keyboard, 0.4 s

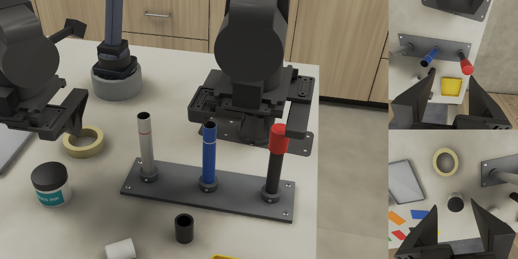R -206 393 502, 1 100 -1, 98 -1 -21, 75. L 80 348 450, 2 100 -2, 96 -3 -29, 75. Camera 499, 0 62 78, 100 0 0

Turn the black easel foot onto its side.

R> a3 f4 w2 L> a1 q1 x29
